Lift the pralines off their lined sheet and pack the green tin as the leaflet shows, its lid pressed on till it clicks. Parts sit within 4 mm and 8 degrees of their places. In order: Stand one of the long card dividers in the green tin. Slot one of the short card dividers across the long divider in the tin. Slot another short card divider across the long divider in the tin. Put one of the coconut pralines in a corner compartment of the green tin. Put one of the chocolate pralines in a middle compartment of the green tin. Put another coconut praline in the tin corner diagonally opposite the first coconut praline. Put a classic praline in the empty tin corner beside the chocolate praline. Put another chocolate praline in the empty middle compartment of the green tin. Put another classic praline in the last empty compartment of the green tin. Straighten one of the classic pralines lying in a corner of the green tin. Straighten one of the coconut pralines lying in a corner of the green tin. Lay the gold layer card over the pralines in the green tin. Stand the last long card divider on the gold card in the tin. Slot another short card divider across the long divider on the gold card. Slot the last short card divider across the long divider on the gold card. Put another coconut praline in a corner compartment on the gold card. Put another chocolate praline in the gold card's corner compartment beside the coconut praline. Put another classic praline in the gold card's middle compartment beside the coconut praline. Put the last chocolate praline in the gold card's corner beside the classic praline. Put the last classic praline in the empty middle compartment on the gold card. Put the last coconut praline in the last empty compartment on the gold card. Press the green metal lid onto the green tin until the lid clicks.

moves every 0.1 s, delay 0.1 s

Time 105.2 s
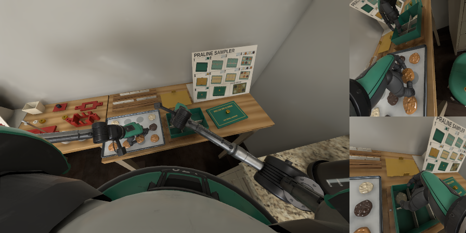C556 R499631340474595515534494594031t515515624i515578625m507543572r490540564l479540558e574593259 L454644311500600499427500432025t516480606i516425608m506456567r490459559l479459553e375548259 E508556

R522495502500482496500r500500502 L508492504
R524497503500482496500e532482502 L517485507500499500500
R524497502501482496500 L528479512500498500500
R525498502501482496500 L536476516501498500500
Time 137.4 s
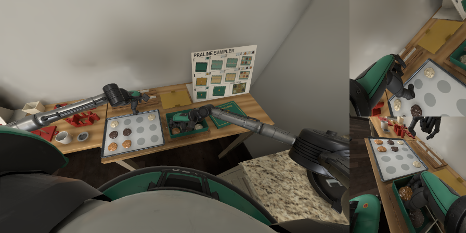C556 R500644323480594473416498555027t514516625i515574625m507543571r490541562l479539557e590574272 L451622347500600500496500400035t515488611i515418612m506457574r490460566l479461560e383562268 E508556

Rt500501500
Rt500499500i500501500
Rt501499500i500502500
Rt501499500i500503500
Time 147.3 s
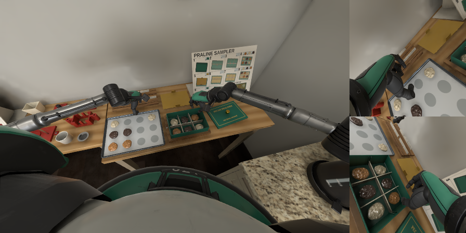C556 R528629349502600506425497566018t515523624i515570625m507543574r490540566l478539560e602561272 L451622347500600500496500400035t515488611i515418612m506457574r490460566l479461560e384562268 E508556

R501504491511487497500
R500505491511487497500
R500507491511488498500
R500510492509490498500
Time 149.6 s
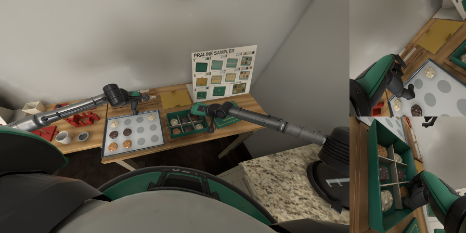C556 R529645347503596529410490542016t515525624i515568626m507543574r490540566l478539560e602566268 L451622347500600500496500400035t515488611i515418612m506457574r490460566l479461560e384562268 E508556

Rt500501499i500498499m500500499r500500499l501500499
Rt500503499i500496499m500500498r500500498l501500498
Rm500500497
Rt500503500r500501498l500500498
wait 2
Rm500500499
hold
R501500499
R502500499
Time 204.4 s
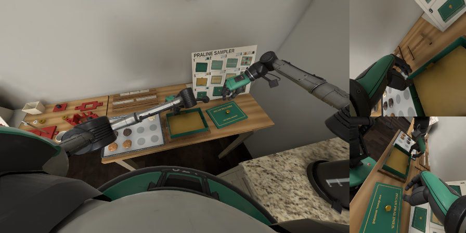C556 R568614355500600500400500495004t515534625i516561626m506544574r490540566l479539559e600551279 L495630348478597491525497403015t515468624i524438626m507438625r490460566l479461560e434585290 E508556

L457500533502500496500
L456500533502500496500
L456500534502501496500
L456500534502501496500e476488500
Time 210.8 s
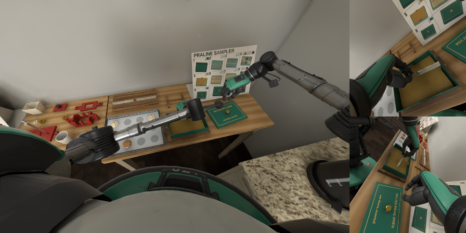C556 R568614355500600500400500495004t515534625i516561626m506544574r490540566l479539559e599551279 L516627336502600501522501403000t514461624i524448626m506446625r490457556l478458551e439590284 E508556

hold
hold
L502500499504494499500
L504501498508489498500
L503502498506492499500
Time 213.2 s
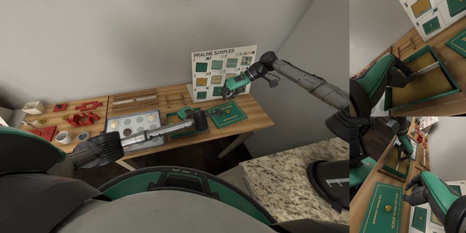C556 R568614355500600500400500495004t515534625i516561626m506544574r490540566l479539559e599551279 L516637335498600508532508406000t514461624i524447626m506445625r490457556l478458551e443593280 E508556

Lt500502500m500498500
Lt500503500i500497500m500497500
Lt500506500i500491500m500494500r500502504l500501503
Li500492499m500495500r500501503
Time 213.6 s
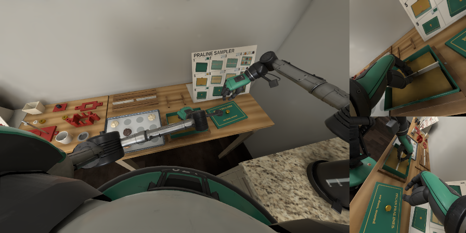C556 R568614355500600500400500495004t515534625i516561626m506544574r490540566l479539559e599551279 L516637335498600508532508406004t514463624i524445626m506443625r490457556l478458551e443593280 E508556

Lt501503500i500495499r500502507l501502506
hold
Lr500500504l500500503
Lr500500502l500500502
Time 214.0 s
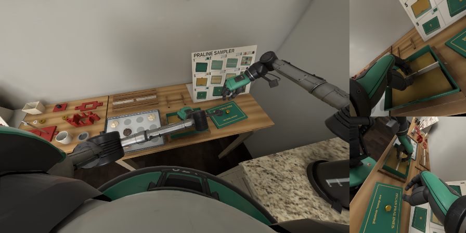C556 R568614355500600500400500495004t515534625i516561626m506544574r490540566l479539559e599551279 L516637335498600508532508406015t515468624i524438625m506438625r490459563l479461557e443593280 E508556

Lr500500502l500500502
hold
L499494501e498497504
L497483502r500500501e497495507
L488480509
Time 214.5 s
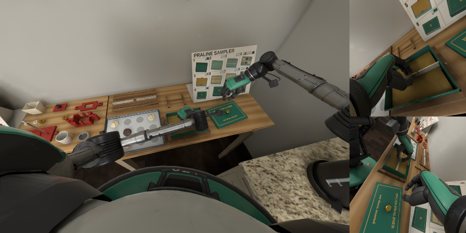C556 R568614355500600500400500495004t515534625i516561626m506544574r490540566l479539559e599551279 L516636336498600508532508406015t515468624i524438625m506438625r490459565l478461559e443592281 E508556

L473486519499501500500
L461494527498502500500
L457498530498502499500
L456499531499502499500e466489504
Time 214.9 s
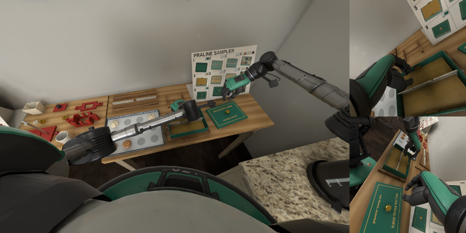C556 R568614355500600500400500495004t515534625i516561626m506544574r490540566l479539559e599551279 L504630345498600506530506405015t515468624i524438625m506438625r490459566l478461559e431589284 E508556

L456499531499502500500e468487504
L456500531499502500500e471487502
L457500531
L457500531499502499500
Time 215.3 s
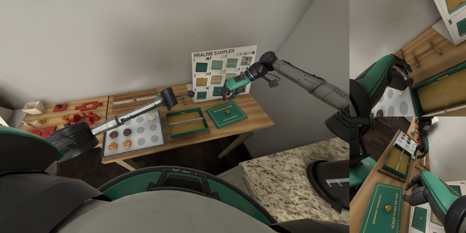C556 R568614355500600500400500495004t515534625i516561626m506544574r490540566l479539559e599551279 L487630356499600504528504404015t515468624i524438625m506438625r490459566l478461559e421585285 E508556

L456501531
L456501531499502500500
L456503530499502500500
L457504530499502500500
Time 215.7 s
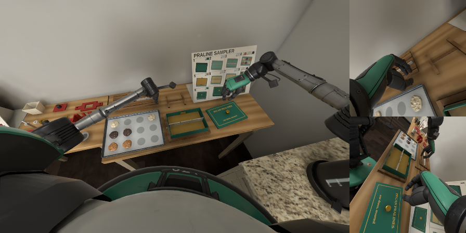C556 R568615355500600500400500495004t515534625i516561626m506544574r490540566l479539559e599551279 L468631370499600502525502403015t515468624i524438625m506438625r490459566l478461559e412580285 E508556

L459505529499501500500e490488505
L465504525499501499500
L473504518
L484502511
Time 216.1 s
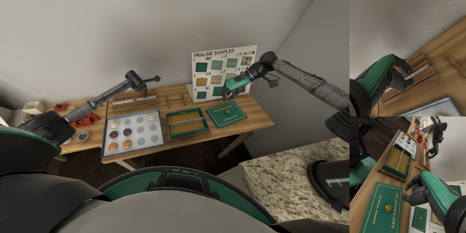C556 R568614355500600500400500495004t515534625i516561626m506544574r490540566l479539559e600551279 L451633382500600500523500403015t515468624i524438625m506438625r490459566l478461559e408575287 E508556

L493500504
hold
hold
hold
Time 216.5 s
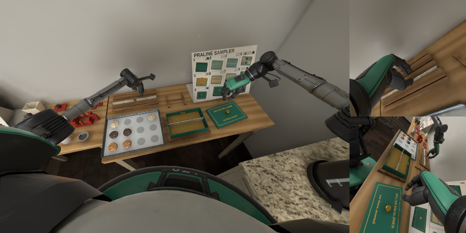C556 R568614355500600500400500495004t515534625i516561626m506544574r490540566l479539559e600551279 L446633385501600500522500403015t515468624i524438625m506438625r490459566l478461559e408574287 E508556

hold
L501508500500501501500
L501515499
L501518499
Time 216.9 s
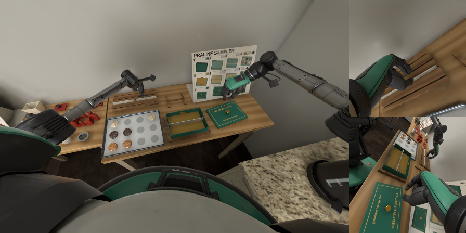C556 R568614355500600500400500495004t515534625i516561626m506544574r490540566l479539559e600551279 L447635385500600500522500402015t515468624i524438625m506438625r490459566l478461559e408575287 E508556

L499518499
L500516499
L500513499
L500508500
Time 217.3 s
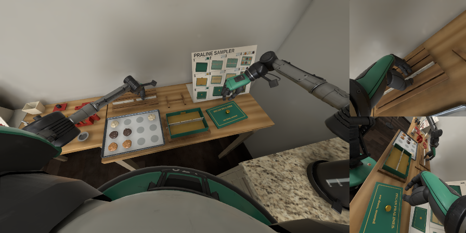C556 R568614355500600500400500495004t515534625i516561626m506544574r490540566l479539559e600551279 L446643385500600500522500402015t515468624i524438625m506438625r490459566l478461559e411577287 E508556

hold
hold
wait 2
Lt500498500i500502500m500503500
Lt500496500i500504500m500505500
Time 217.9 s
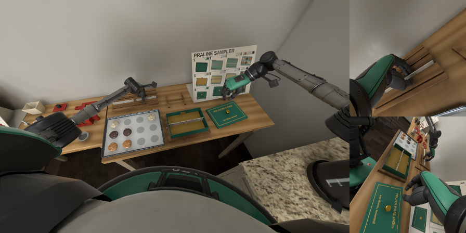C556 R568614355500600500400500495004t515534625i516561626m506544574r490540566l479539559e600551279 L447644385500600500522500402014t515468624i524438625m506438625r490459566l478461559e411578287 E508556

Lt500496500i500504500m500505500
Lt500496500i500505500m500505500
Lt500496500i500505500m500505500
Lt500496500i500505500m500505500
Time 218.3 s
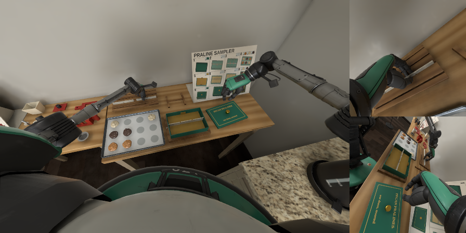C556 R568614355500600500400500495004t515534625i516561626m506544574r490540566l479539559e599551279 L446644385500600500522500402003t515463624i524444625m506445626r490459566l478461559e411578287 E508556

Lt500496500i500505500m500505500
Lt500497499i499501500m500502499
Lt501491496i498503498m499504497r500500498l501500499
Lt502484494i498506497m499507495r500500497l501500497
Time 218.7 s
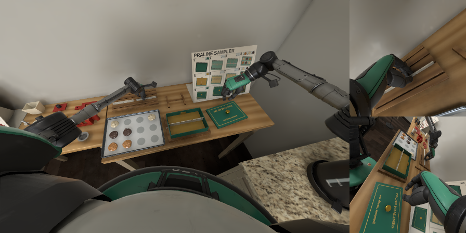C556 R568614355500600500400500495004t515534625i516561626m506544574r490540566l479539559e599551279 L446644385500600500522500402000t515462625i524446626m506447626r490459566l478461559e411578287 E508556

L500498499t502484494i498507497m499508496
L500488499r500500497l501500497
L501477499500501500500i499508497m500509496r500500497
L508471496500506500500m500509495l500500498
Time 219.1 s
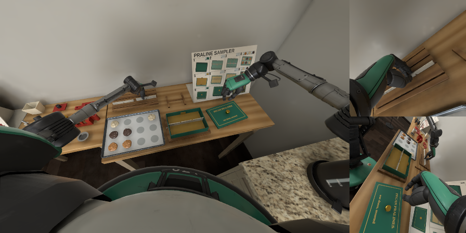C556 R568614355500600500400500495004t515534625i516561626m506544574r490540566l479539559e600551279 L447641385500600500521500402000t515460624i523446625m506447625r490459562l479461556e411577287 E508556

L517471491500512500500t501486495r500500497l500500498
L522475488499516499500
L525481486499518499500i498507497m499508496r500499497l500499498e490491499
L528488485499519499500
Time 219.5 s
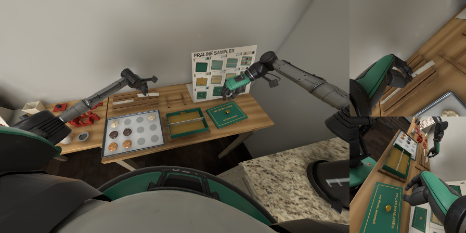C556 R568614355500600500400500495004t515534625i516561626m506544574r490540566l479539559e600551279 L454629381500600500503500400000t516460624i524447625m507447625r490460559l479460553e406574286 E508556

L530493483499519499500
L533497482499519499500t501485494r499499498l500499499
L533499482500518499500
L533499482500518499500
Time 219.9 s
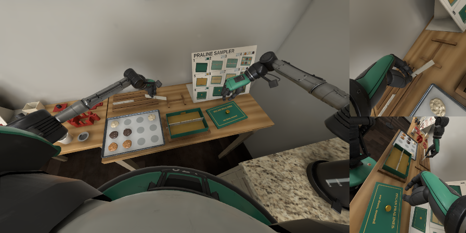C556 R568615355500600500400500495004t515534625i516561626m506544574r490540566l479539559e599551279 L467627373500600499474499403000t516460624i524447625m507447625r490458557l478459552e404573286 E508556

L533500482499518499500
L533500482499519499500
L533500482500519499500
L533500482500518499500
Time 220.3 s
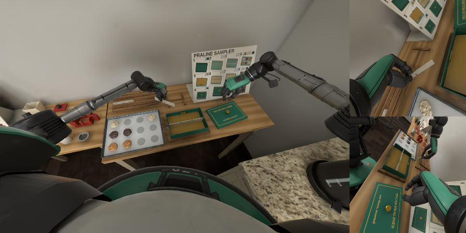C556 R568615355500600500400500495004t515534625i516561626m506544574r490540566l479539559e599551279 L482627366501600499449499414000t516460624i524446625m507447625r490458556l478459551e406574287 E508556

L533499482499518499500
L533499482499518499500
L533499482500518499500e512499509
L533500482500518499500
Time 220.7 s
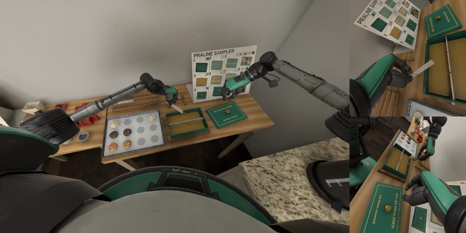C556 R568615355500600500400500495004t515534625i516561626m506544574r490540566l479539559e599551279 L496627358501600498427499431000t516460624i524446625m507447625r490458556l478459551e411575289 E508556

L532500482499518499500
L532500482499519499500
L533499482500519499500
L532499483500517499500
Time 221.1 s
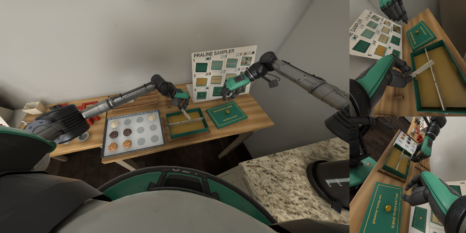C556 R568615355500600500400500495004t515534625i516561626m506544574r490540566l479539559e599551279 L511627350501600497411500455000t516460624i524446625m507447625r490458556l478459551e418575293 E508556

L529500484499516500500
L523500488499513500500
L517499491500509499500
L508499495500505499500
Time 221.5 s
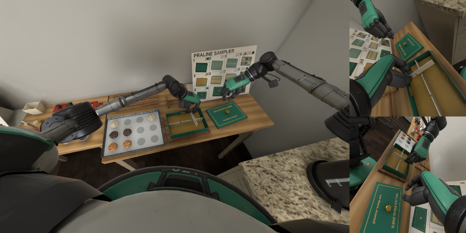C556 R568615355500600500400500495004t515534625i516561626m506544574r490540566l479539559e599551279 L522627344500600496403500475000t516460624i524446625m507447625r490458556l478459551e426576296 E508556

L502499498
hold
hold
hold
L497502497500501496500
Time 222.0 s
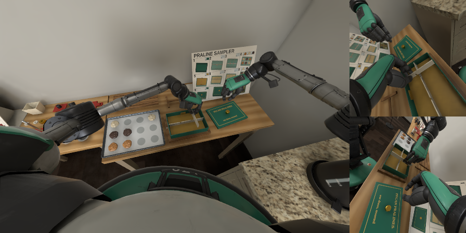C556 R568615355500600500400500495004t515534625i516561626m506544574r490540566l479539559e599551279 L524627343501600496402500478000t516460624i524446625m507447625r490458556l478459551e428576297 E508556

L495504495500503493500
L496505496500502495500
L499503498
L500505499
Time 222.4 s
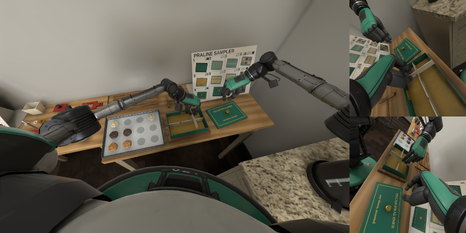C556 R568615355500600500400500495004t515534625i516561626m506544574r490540566l479539559e599551279 L523628341507600496402507481000t516460624i524446625m507447625r490458556l478459551e425577294 E508556

L500506500
L500505502
L499503504501500500500
L499503503503500500500
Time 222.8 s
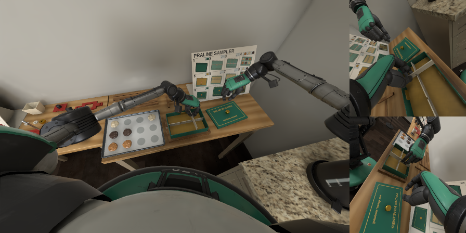C556 R568615355500600500400500495004t515534625i516561626m506544574r490540566l479539559e599551279 L523631341508600496402507480000t516460624i524446625m507447625r490458556l478459551e425578294 E508556

L500504499505500501500t500486494r500499499l500499499
L501507498505500501500
L502508498503500501500
L500506498
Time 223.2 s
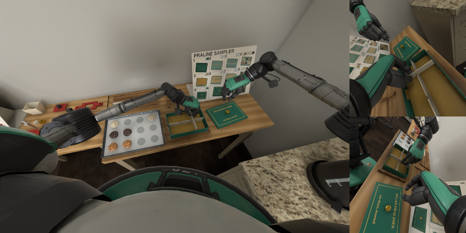C556 R568615355500600500400500495004t515534625i516561626m506544574r490540566l479539559e599551279 L523633342507600502402507481000t515460623i524446625m507447625r490457556l478458551e425579293 E508556

L498503498
L499502500
L502502500
L501502500
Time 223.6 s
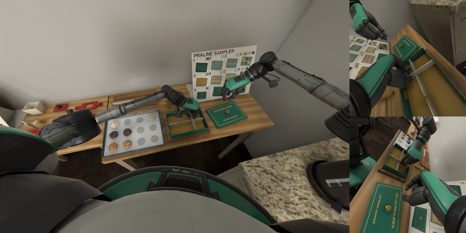C556 R568615355500600500400500495004t515534625i516561626m506544574r490540566l479539559e599551279 L522635342506600503402506481000t515460623i524447625m507447625r490457555l478458550e425579292 E508556

L499503500
L499505500
L500506499
L500504499
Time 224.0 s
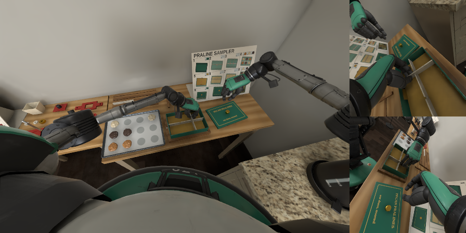C556 R568615355500600500400500495004t515534625i516561626m506544574r490540566l479539559e599551279 L523637342506600503402506481000t515460623i524447625m507447625r490457555l478458550e426580292 E508556

hold
hold
Lt500493498i499503499m499505498
Lt500499500i500501500m500501500
Lt500501500i500499500m500499500
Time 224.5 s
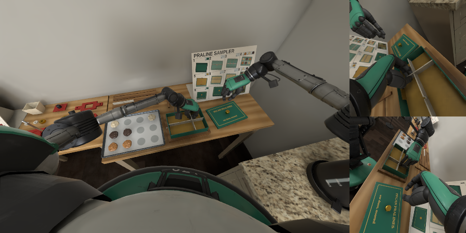C556 R568615355500600500400500495004t515534625i516561626m506544574r490540566l479539559e599551279 L523638342506600503402507481000t515460623i524446625m506447625r490457555l478458550e426580292 E508556

Lt500501500i500498500m500498500
Lt500502500i500498500m500498500
Lt500502500i500497500m500497500
Lt500506500i500494500m500493500r500501504l500502503
Lt500505500l500501503
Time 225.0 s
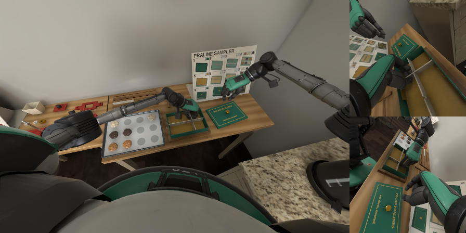C556 R568615355500600500400500495004t515534625i516561626m506544574r490540566l479539559e599551279 L523638342506600503402506481005t515463624i524443625m506443626r490457556l478458551e426580292 E508556

Lr500502507l501502506
Lr500501504l501501502
Ll501502503
Lr500500502l501501503
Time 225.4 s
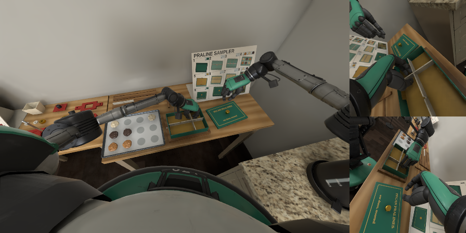C556 R568615355500600500400500495004t515534625i516561626m506544574r490540566l479539559e599551279 L523638342506600503402507481014t515468624i524439625m506438626r490459562l478460556e426580292 E508556

Lr500501503l500500504
Lr500500502l500500502
L499494500r500500502l500500501
L497483501
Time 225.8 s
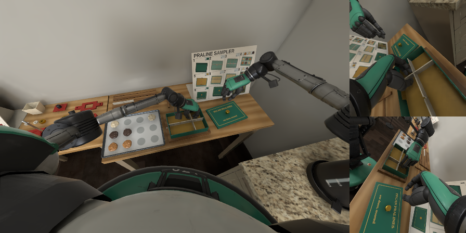C556 R568615355500600500400500495004t515534625i516561626m506544574r490540566l479539559e599551279 L523638342506600503402507481014t515468624i524438625m506438626r490460565l478461559e426580292 E508556

L487480504500496500500
L473487508500489500500
L462494511499484500500e469494491
L456498513499482500500
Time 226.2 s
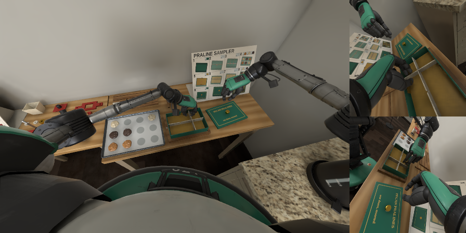C556 R568615355500600500400500495004t515534625i516561626m506544574r490540566l479539559e599551279 L516631343506600503404507473015t515468624i524438625m506438626r490460566l479461559e419578291 E508556

L454500514499481501500
L455500514499481501500
L455500513499482501500
L455500514499482501500
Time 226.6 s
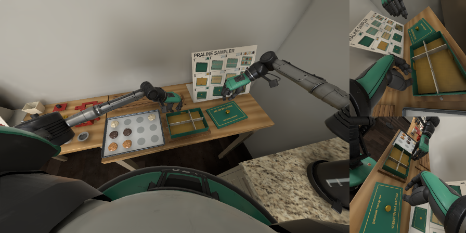C556 R568614355500600500400500495004t515534625i516561626m506544574r490540566l479539559e600551279 L497630349505600503415506447015t515468624i524438625m506438626r490460566l479461559e407575285 E508556

L455499514499482501500
L454500514499482501500
L454500514500481501500
L455500514500481501500
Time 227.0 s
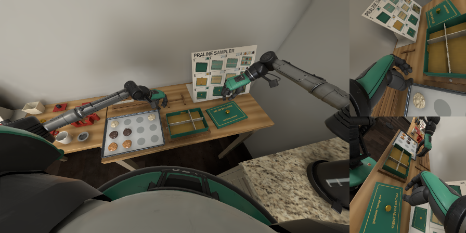C556 R568614355500600500400500495004t515534625i516561626m506544574r490540566l479539559e600551279 L474630357503600503435504424015t515468624i524438625m506438626r490460566l479461559e395571278 E508556

L455500514499482501500
L454500514499482501500
L455500514499482500500
L454501514499481501500e491491494
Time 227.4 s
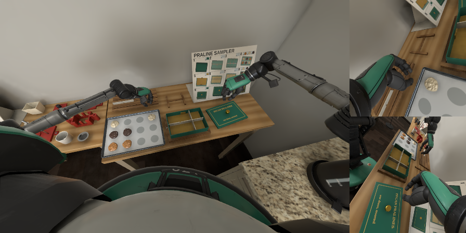C556 R568614355500600500400500495004t515534625i516561626m506544574r490540566l479539559e599551279 L457630362502600503456503410015t515468624i524438625m506438626r490460566l479461559e391569275 E508556

L454501514499481501500e492491496
L455502514500482501500
L455503514500482501500
L455503514499481501500
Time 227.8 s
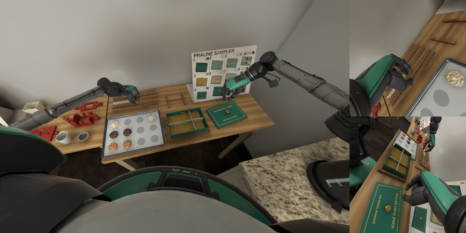C556 R568614355500600500400500495004t515534625i516561626m506544574r490540566l479539559e599551279 L437631368501600502483502402015t515468624i524438625m506438626r490460566l479461559e388565272 E508556

L455503514499482501500
L457503513499482501500
L463503511500485501500
L472502509500489501500
